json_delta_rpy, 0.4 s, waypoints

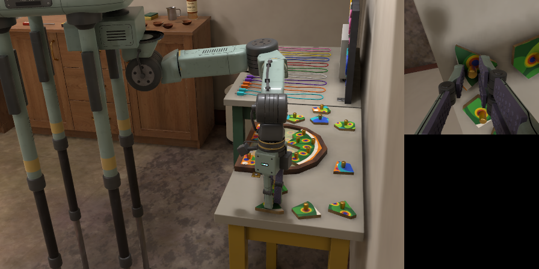R 568 -407 31, 0 0 -100, 46 89 0, 19. Base. Camera 447 -1404 707, -4 90 -44, 100 2 -5

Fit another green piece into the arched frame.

{"arm": {"position": {"x": 0.2, "y": 0.4, "z": 0.5}, "grip": 0.00}, "base": {"forward": 0.3, "left": 0.0, "turn_left": 0.0}}
